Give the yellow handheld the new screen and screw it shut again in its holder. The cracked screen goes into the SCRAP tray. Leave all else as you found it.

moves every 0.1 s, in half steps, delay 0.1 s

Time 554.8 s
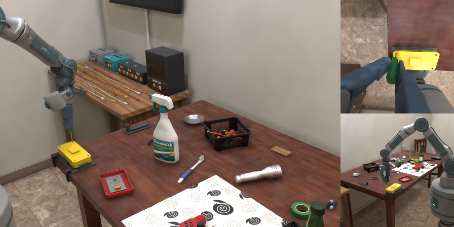C525 R388668588492600498538502407017e359544523

R486500502500626500500
R489500506501626502500
R492500507501628502500
R492500509501628502500
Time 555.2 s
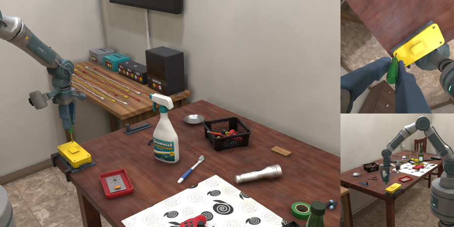C525 R386668588494600504463502407017e357542521

R497500509501628502500
R499500509501628502500
R501500508502628499500
R502500508502628499500
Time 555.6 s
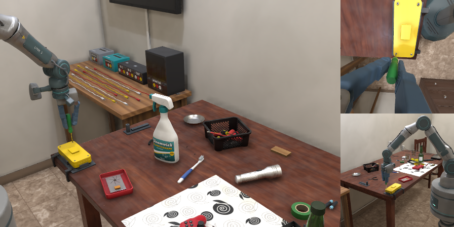C525 R386668591499600508404501471017e355542520

R506500506502628499500
R508500504503628501500
R509500501502628499500
R508500499502628499500
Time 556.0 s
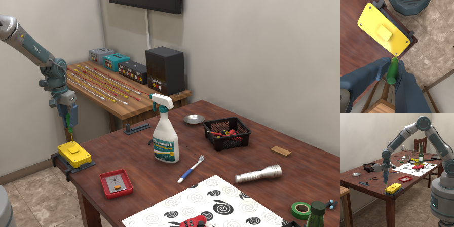C525 R387668592505600506418501557017e354542522

R510500497500628500500
R509500495500628500500
R508500493500628500500
R505500490499628498500
